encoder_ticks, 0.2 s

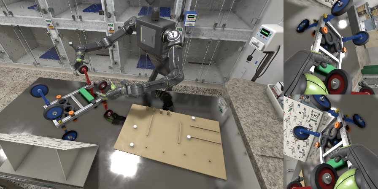R joints 49 34 -33 71 102 -51 58, 639 -133 140, 0 100 -2, 87 -1 -50, 92, tips 15 -6 124, 24 100 126, 7 101 125, -10 41 65, -21 39 59. L joints 54 40 -46 69 116 -47 52, 640 149 139, 0 -100 -1, -86 0 50, 92, tips 15 7 125, 24 -100 126, 6 -100 125, -10 -40 66, -21 -39 60. Torso joints 438. Base. Camera 953 799 725, -51 -52 -69, -72 70 1
2606,2432,1667,2850,3206,1462,2704,92,15,-6,124,24,100,126,7,101,125,-10,41,65,-21,39,59,2668,2499,1525,2828,3365,1514,2644,92,15,7,125,24,-100,126,6,-100,125,-10,-40,66,-21,-39,60,438,0,0,2048

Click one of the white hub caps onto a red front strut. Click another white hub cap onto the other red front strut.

2637,2459,1650,2860,3179,1437,2729,92,15,-6,124,24,99,126,6,100,125,-10,40,65,-21,38,59,2693,2532,1492,2836,3358,1501,2645,92,15,8,125,24,-101,125,6,-100,125,-10,-40,66,-21,-39,60,438,0,0,2048
